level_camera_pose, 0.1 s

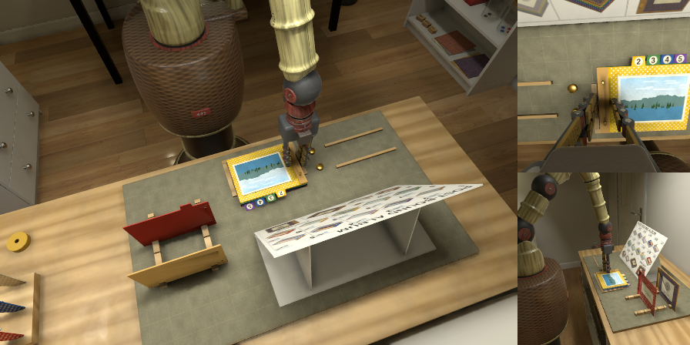R 74 779 517, 0 100 0, -95 0 -31, 31. Base. Camera 831, -3 85 52, 100 4 0
R518695379500600500405500469031 B500500500

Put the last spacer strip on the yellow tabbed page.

R518694379500600499405500469031
